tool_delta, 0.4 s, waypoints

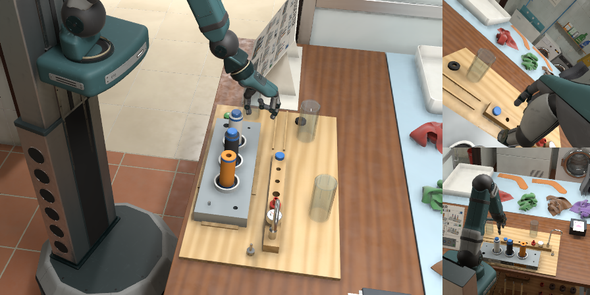R 137 911 1181, -2 100 0, 97 2 -23, 34, tips 15 13 124, 15 80 126, 6 43 72. Base. Camera 1096, 2 66 75, 100 -3 0

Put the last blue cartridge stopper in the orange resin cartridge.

R493564561499500501501t500500500i500500500m500501502 B500500500
